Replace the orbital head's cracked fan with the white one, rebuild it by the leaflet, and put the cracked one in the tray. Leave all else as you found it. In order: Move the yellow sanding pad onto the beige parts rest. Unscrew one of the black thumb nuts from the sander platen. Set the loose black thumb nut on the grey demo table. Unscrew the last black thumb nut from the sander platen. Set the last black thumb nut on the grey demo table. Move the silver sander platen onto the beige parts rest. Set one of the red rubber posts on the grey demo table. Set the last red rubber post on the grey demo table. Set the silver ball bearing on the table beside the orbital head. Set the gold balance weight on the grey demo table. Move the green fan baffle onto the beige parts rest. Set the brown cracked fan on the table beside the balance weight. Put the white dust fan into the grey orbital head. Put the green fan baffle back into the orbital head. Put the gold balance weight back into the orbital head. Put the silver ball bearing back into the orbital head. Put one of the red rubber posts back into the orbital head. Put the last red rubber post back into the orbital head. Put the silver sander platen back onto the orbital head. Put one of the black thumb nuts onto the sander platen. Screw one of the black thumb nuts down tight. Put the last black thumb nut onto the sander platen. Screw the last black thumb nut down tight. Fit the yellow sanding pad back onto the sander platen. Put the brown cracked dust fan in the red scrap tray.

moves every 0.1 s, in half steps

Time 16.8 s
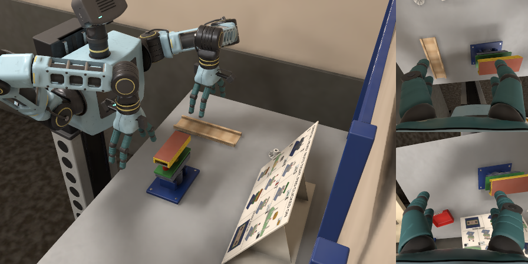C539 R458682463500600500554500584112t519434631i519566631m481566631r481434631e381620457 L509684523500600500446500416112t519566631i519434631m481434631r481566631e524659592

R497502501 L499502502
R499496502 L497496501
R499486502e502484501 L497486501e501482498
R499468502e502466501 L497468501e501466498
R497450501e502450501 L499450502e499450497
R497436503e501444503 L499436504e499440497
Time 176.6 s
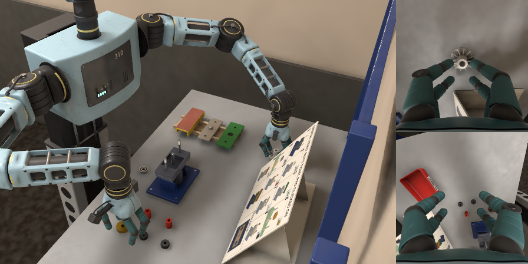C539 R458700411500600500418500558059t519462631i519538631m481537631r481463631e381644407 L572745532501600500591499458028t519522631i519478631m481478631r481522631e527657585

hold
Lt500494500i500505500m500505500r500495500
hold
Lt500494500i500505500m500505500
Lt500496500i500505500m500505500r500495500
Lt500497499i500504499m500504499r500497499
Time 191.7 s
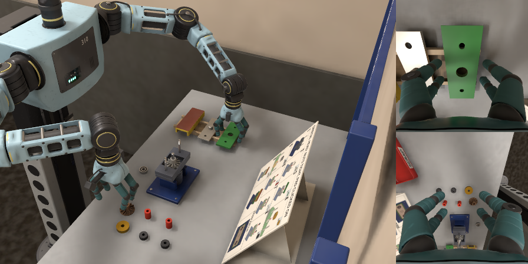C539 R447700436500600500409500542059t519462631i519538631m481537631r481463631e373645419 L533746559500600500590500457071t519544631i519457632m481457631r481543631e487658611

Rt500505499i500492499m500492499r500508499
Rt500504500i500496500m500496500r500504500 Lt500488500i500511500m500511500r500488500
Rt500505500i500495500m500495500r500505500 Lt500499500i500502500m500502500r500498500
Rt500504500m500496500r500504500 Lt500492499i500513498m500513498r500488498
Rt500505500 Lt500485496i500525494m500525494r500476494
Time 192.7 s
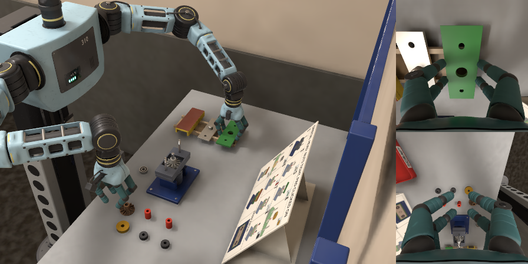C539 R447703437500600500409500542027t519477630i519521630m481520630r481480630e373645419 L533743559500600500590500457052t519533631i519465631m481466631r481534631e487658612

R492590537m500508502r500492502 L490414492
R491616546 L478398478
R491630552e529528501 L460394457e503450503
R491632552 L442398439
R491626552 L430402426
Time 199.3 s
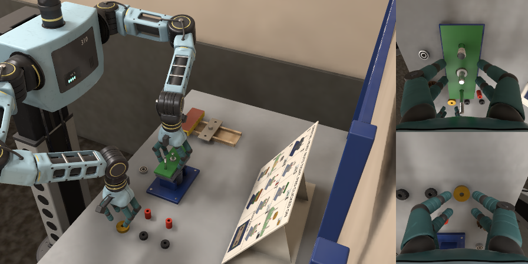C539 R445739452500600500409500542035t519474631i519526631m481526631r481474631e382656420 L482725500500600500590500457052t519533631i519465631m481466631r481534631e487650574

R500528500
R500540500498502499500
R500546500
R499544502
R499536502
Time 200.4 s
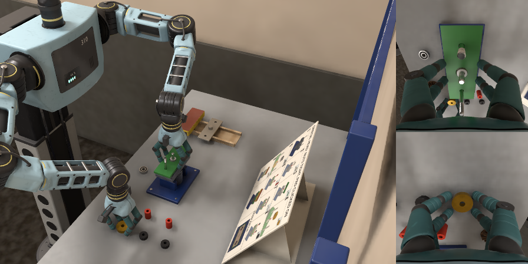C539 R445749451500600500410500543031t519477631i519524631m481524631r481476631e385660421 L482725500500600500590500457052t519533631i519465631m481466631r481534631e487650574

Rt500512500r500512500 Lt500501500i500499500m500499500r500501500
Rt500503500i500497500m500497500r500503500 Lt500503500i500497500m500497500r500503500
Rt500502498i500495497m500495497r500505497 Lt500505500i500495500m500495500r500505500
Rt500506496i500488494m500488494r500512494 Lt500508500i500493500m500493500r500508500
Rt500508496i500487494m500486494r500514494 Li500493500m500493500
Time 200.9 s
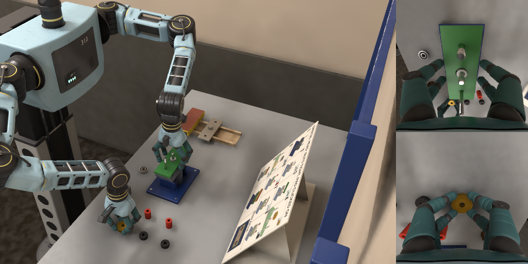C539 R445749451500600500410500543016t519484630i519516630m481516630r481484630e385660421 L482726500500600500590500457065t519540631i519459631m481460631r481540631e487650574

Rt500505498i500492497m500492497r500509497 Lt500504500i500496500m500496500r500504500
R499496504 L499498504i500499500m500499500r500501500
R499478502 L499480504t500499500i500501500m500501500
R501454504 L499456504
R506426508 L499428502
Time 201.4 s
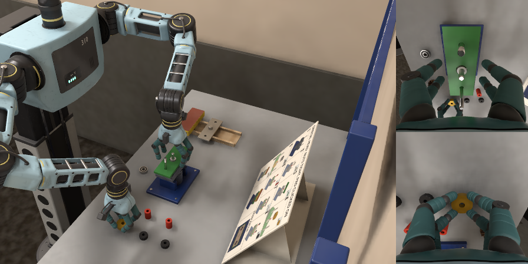C539 R446745451500600500410501543015t519485630i519516629m481516629r481484630e384659421 L482722500500600500590500457068t519542631i519457631m481457631r481542631e487649574

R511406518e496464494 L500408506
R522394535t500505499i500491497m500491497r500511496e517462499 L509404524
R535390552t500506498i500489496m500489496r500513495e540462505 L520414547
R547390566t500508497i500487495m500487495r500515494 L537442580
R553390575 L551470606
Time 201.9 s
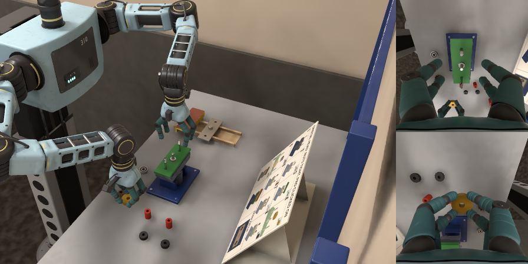C539 R452724459501600500410501543014t519485629i519516629m481515629r481484630e387652420 L485705507500600499590499457068t519542631i519457631m481458631r481542631e489640582

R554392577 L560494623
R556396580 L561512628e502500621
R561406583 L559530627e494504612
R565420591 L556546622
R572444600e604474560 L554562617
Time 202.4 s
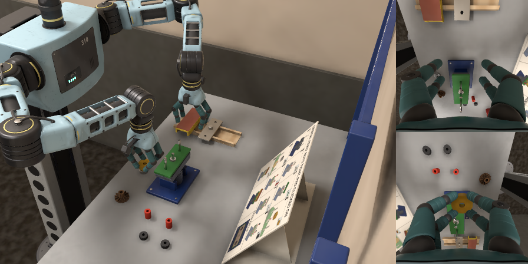C539 R464704476500600499410500543014t519485629i519516629m481515629r481485630e403645426 L498709532500600499590500457068t519542631i519457631m481458631r481542631e489640605

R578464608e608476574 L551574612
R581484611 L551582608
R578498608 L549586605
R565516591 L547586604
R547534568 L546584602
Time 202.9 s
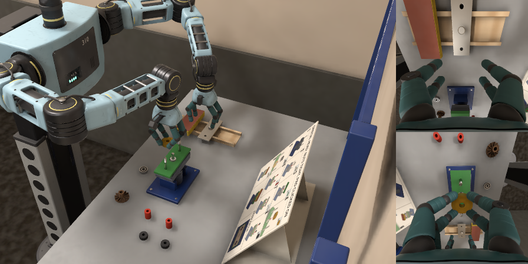C539 R480702497499600499410499543014t519485629i519516629m481515629r481485630e424643442 L508725554499600499590500457068t519542631i519457631m481458631r481542631e485647622

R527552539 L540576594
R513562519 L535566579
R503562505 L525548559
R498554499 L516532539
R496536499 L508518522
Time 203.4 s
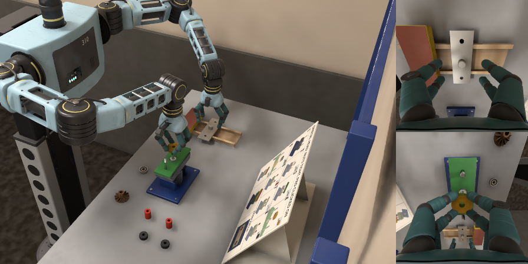C539 R482713501500600500410500543014t519485629i519516629m481515629r481485630e428648448 L514736567499600500590500457068t519542631i519457631m481458631r481542631e481651629

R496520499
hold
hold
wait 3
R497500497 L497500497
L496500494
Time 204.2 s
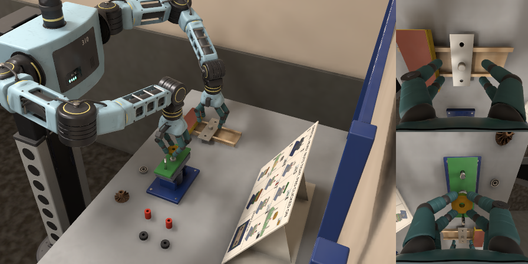C539 R482715501500600500410500543014t519485629i519516629m481515629r481485630e428649448 L515737568500600500590500457068t519542631i519457631m481458631r481542631e480652630

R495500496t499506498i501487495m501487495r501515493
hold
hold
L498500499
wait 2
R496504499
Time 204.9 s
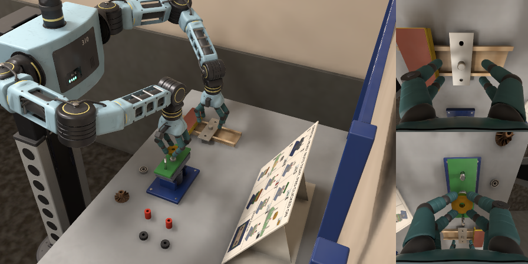C539 R482715500500600500410500543014t519485629i519516629m481515629r481485630e428649447 L515737568500600500590500457068t519542631i519457631m481458631r481542631e481652629

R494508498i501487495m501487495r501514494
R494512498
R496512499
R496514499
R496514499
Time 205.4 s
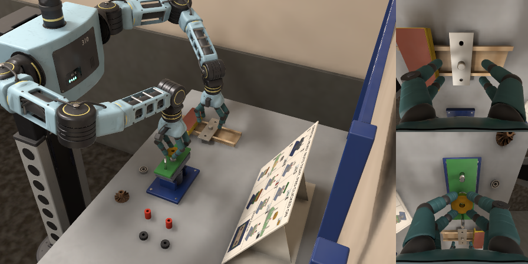C539 R482716500500600500410500543014t519485629i519516629m481515629r481485630e428650447 L515737568500600500590500457068t519542631i519457631m481458631r481542631e481652629

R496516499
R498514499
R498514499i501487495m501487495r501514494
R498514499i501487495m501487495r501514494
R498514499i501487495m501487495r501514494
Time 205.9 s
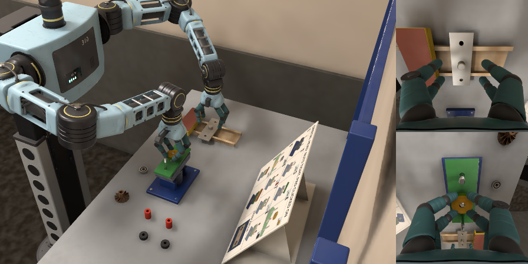C539 R482719500500600500410500543014t519485629i519516629m481515629r481485630e428651448 L515737568500600500590500457068t519542631i519457631m481458631r481542631e481652629

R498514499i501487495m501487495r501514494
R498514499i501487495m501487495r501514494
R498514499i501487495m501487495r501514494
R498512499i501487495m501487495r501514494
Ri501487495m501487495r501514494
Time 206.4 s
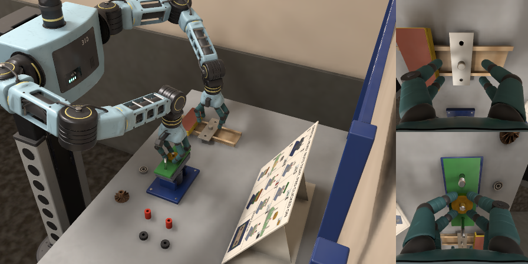C539 R482722500500600500410500543014t519485629i519516629m481515629r481485630e428652448 L515737568500600500590500457068t519542631i519457631m481458631r481542631e481652629

Ri501487495m501487495r501514494
Ri501487495m501487495r501514494
Ri501487495m501487495r501514494
Ri501487495m501487495r501514494
Rt499504499i501491497m501492497r501509496
Rt500501499i500498499m500498499r500502499
R498502499t500498500i500502500m500502500r500498500
Rt500496500i500504500m500503500r500497500
R496496499t500493500i500507500m500507500r500493500
R496478499t500488501i500511501m500511501r500488501
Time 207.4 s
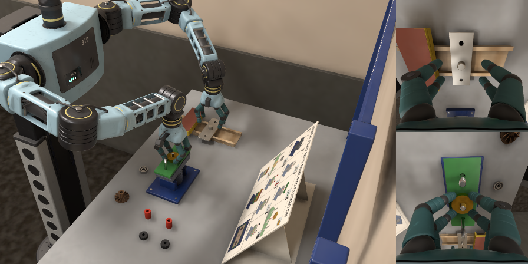C539 R482722500500600500410500543022t519481629i519520630m481519630r481482630e428652448 L515737568500600500590500457068t519542631i519457631m481458631r481542631e481652629

R496454501i500511501m500511501r500490501
R493428502t500494501i500506501m500507501r500493501
R484414509m500503501 L496500499
R460420527
R432440545
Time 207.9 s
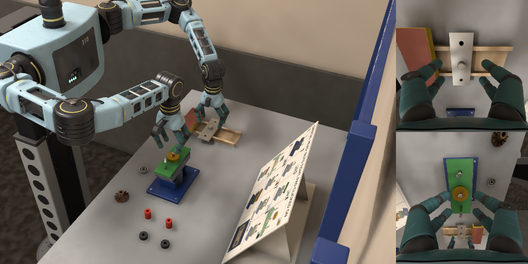C539 R480709502501600500410501543041t519472630i519529631m481529631r481472631e427646446 L515737568500600500590500457068t519542631i519457631m481458631r481542631e481652629

R408466562
R394492570501500503500
R394520572
R407550564
R435586542
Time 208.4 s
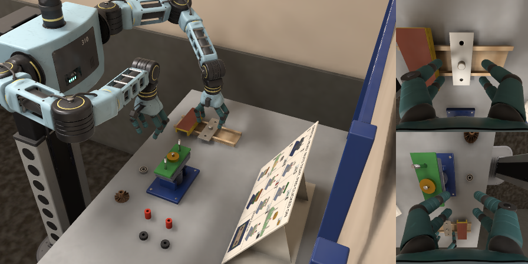C539 R461707515501600500410501543040t519472631i519529631m481529631r481472631e427645447 L515737568500600500590500457068t519542631i519457631m481458631r481542631e481652629

R463612522e510542514
R483622507e506550513 Le504494495
R491616501
R494600500
R496584501
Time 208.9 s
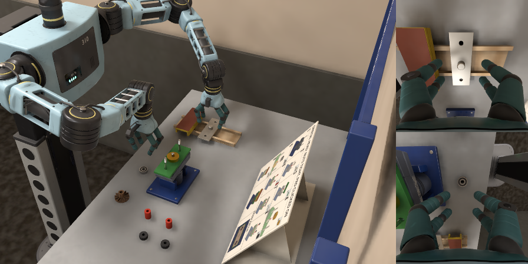C539 R457729517499600500410499543040t519472631i519529631m481529631r481472631e429655449 L515737568500600500590500457068t519542631i519457631m481458631r481542631e481651629

R498568499
R496552499
R496532499
hold
R498506499
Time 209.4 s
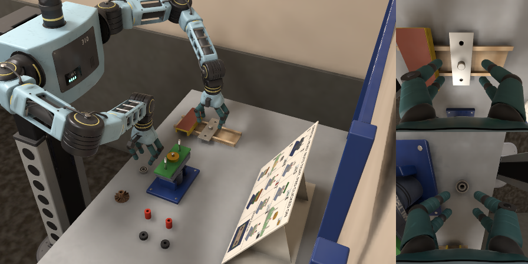C539 R457739518499600500410499543040t519472631i519529631m481529631r481472631e429660451 L515737568500600500590500457068t519542631i519457631m481458631r481542631e481651629

hold
R498502499
hold
R496512499
R496524499
R496538499
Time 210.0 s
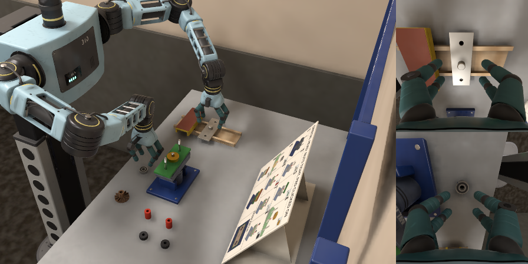C539 R457741518499600500410499543040t519472631i519529631m481529631r481472631e429661451 L515737568500600500590500457068t519542631i519457631m481458631r481542631e481651629

R496546499
R496546499
R496540499
R496528499
hold
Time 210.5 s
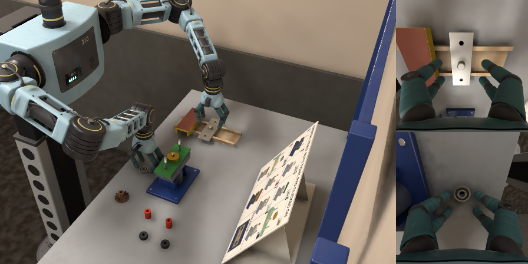C539 R457749517499600500410499543040t519472631i519529631m481529631r481472631e428665453 L515737568500600500590500457068t519542631i519457631m481458631r481542631e481651629

hold
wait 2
Rt500507501i500492501m500492500r500508501
Rt500511501i500489501m500488500r500511501
Rt500511500i500488500m500488500r500512500
Rt500503499i500495499m500495499r500505499
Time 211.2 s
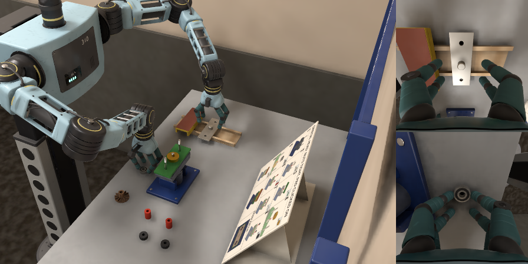C539 R457749517500600500410500543026t519479632i519522632m481520631r481480632e428665453 L515737568500600500590500457068t519542631i519457631m481458631r481542631e481651629

Rt500505497i500490496m500492497r500508497
Rt500509496i500484494m500488495r500512495
R498496499
R498476499t500506499i500491497m500498499r500503499
R498450499t500503499i500494498m500505501r500495501
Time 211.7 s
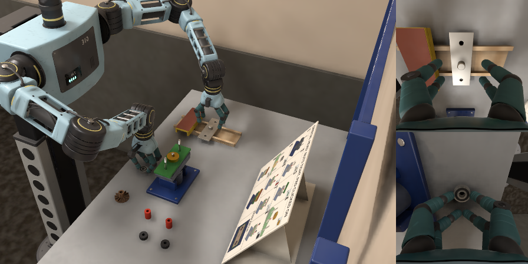C539 R457748517500600500410500543024t519480630i519520631m481508627r481492627e428665452 L515737568500600500590500457068t519542631i519457631m481458631r481542631e481651629

R496420499m500507502r500493502
R496398499t500504499m500504501r500495501
R496386499t500506498i500492497m500500501r500499500e501434484
R498382499t500507498i500490497m500497499r500503499
R498380499t500508498i500488496m500495498r500505498
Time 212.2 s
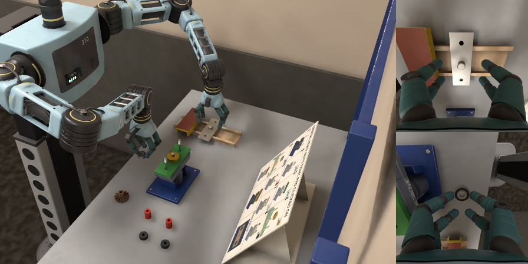C539 R457729517500600500410500543025t519480630i519521631m481513629r481487628e428655449 L515737568500600500590500457068t519542631i519457631m481458631r481542631e481651629

R498378499t500508498i500486496m500494498r500506498
R501378498498500499500t500509497i500485495m500494498r500506498
R511386491
R544410475t500511497i500483494m500496499r500505499
R579438459500498500500
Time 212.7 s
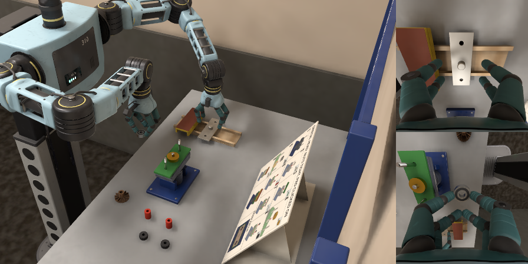C539 R459705516501600500410501543023t519481630i519520631m481507627r481493626e427643447 L515737568500600500590500457068t519542631i519457631m481458631r481542631e481651629

R609466446i500483494m500497499
R616490442t500506498i500491497m500494498r500505498
R604514446t500494503i500509505m500508504r500491504
R571522463t500496503i500507505m500504503r500496503
R537518478t500495503i500510505m500508504r500492504
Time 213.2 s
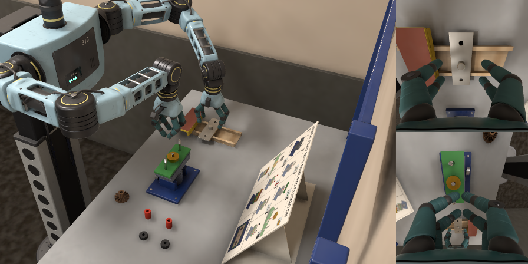C539 R480703506500600500410499543006t519487630i519509629m481510629r481490629e429644449 L515737568500600500590500457068t519542631i519457631m481458631r481542631e481651629

Rm500505502
hold
hold
R496502499500500500500
hold
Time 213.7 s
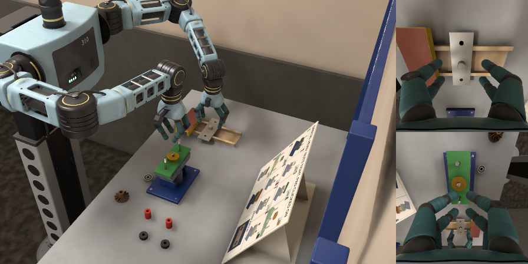C539 R482704505500600500410500543013t519486631i519515631m481515631r481486631e429644450 L515737568500600500590500457068t519542631i519457631m481458631r481542631e481651629

hold
hold
R475500498500526500500t500488500i500512500m500512500r500488500
R454502497500554500500t500486500i500514500m500514500r500486500
R430502494500584500500
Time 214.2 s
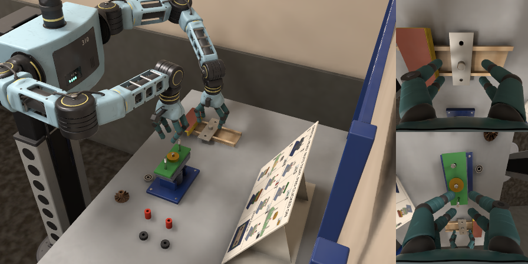C539 R479704505500600500415500552028t519477631i519522631m481522631r481478631e428644448 L515737568500600500590500457068t519542631i519457631m481458631r481542631e481651629

R416504493500602500500
R408504492502612501500
R405506494502616501500
R411518494501612503500
R422536495501602503500
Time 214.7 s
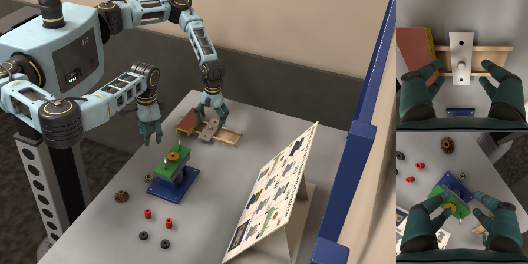C539 R462704504501600500473500596041t519472631i519529631m481529631r481472631e421643439 L515737568500600500590500457068t519542631i519457631m481458631r481542631e481651629

R442572496501572503500
R463604496
R482622498e504550506
R490624499e510550514
R494610500
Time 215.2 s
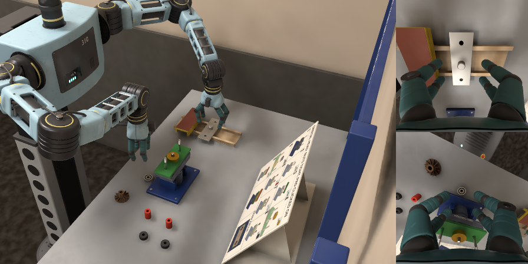C539 R455723503500600500504500600041t519472631i519529631m481529631r481472631e419651438 L515737568500600500590500457068t519542631i519457631m481458631r481542631e481651629

R496592501
R496572499
R498558499
R496540499
hold
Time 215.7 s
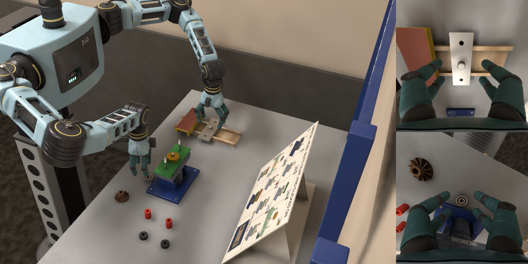C539 R455738503500600500504500600041t519472631i519529631m481529631r481472631e420659440 L515737568500600500590500457068t519542631i519457631m481458631r481542631e481651629

hold
hold
hold
R498514499
R498528499
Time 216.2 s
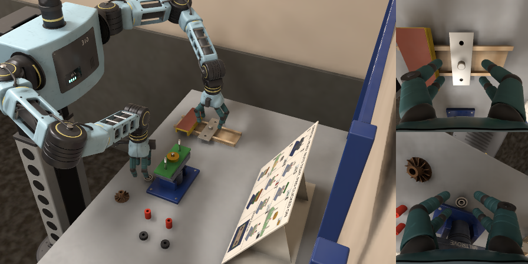C539 R455740504500600501504499600041t519472631i519529631m481529631r481472631e420659440 L515737568500600500590500457068t519542631i519457631m481458631r481542631e481651629

R498542499
R499546497498500499500
R498544499
R499536497
R496524499
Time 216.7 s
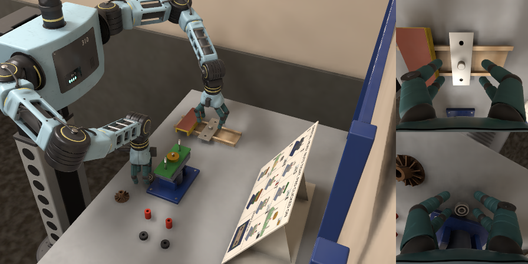C539 R455748503500600500504500600041t519472631i519529631m481529631r481472631e421664442 L515737568500600500590500457068t519542631i519457631m481458631r481542631e481651629

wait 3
R498502499
hold
Rt500511500i500488500m500488500r500512500
hold
Rt500511500i500488500m500488500r500512500
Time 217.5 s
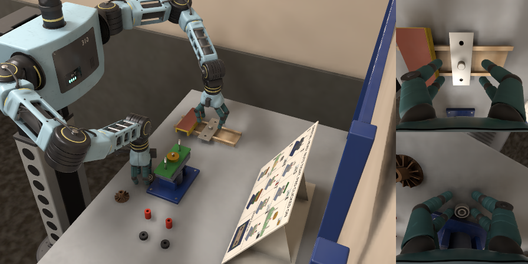C539 R455749503500600500504500600026t519479631i519522631m481522631r481478631e421664442 L515737568500600500590500457068t519542631i519457631m481458631r481542631e481651629

Rt500502500i500496499m500496499r500505499
Rt500503498i500493497m500491496r500510496
Rt500506497i500489495m500485494r500516494
Ri500489495m500484494r500516494
Rr500515494
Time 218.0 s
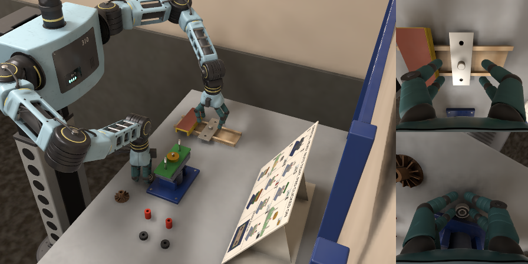C539 R455749503500600500504500600006t519487628i519509627m481520631r481480631e421664442 L515737568500600500590500457068t519542631i519457631m481458631r481542631e481651629

hold
Ri500499500
hold
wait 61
R498498499
R498482499
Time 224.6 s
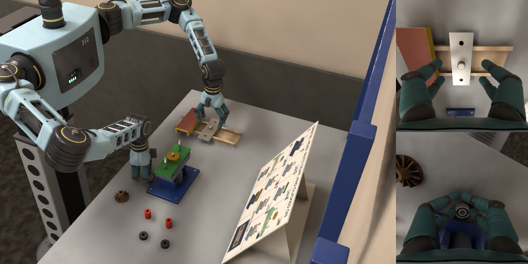C539 R455749503500600500504500600001t519489628i519506626m481520631r481481631e421664442 L515737568500600500590500457068t519542631i519457631m481458631r481542631e481651629

R498462499
R498434499
R496412499e497448484
R498396499
R496390499
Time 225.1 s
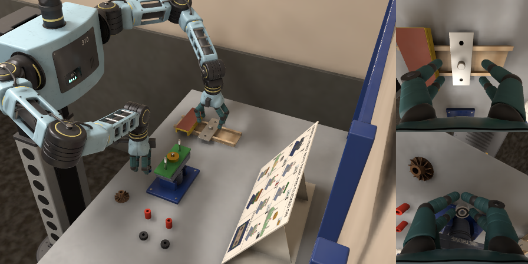C539 R455736503501600500504500600001t519489628i519506626m481520631r481481631e420657439 L515737568500600500590500457068t519542631i519457631m481458631r481542631e481651629

R497386501
R498386499
R498386499
R503388499
R522398497
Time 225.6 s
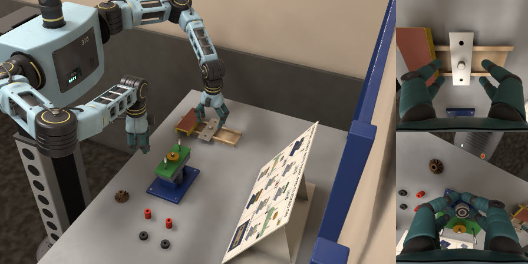C539 R455712503501600500504500600001t519489628i519506626m481520631r481481631e418647437 L515737568500600500590500457068t519542631i519457631m481458631r481542631e481651629

R549416493
R584446488
R604476484
R597508486
R575532489
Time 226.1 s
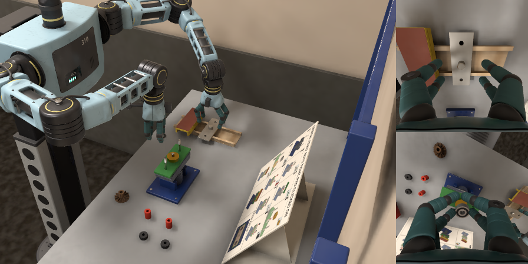C539 R471702501499600500504500600001t519489628i519506626m481520631r481481631e423643442 L515737568500600500590500457068t519542631i519457631m481458631r481542631e481651629

R545550492501500498500
R523560495
R508560496e506522506
R501554498e505518504
R498536499e503508503
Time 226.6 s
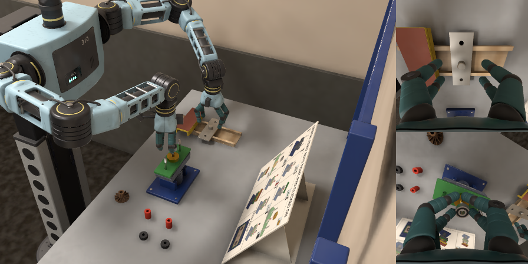C539 R477712500500600500504500600001t519489628i519506626m481520631r481481631e426647445 L515737568500600500590500457068t519542631i519457631m481458631r481542631e481651629

hold
hold
R496504499
hold
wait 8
R499504497
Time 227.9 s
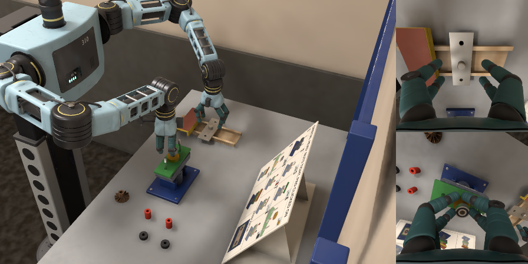C539 R477715500500600500504500600001t519489628i519506626m481520631r481481631e426648445 L515737568500600500590500457068t519542631i519457631m481458631r481542631e481651629

R499508497
R499512497
R498512499
R496512499
R496512499
